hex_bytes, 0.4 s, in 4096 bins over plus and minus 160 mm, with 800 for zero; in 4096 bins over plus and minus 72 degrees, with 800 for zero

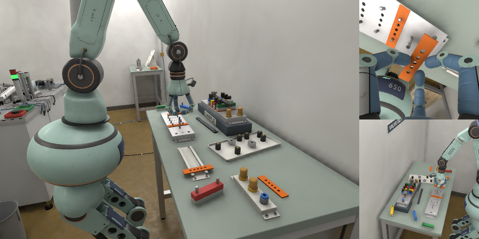R -15 290 832, -1 100 2, 25 2 -97, 24, tips 0 -23 133, 15 10 131, -15 10 131. Base. Camera 390, -2 35 94, 100 4 0

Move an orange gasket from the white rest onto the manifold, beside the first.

84B43E9E08117FB7FEF03800800800800800800800800800800800800
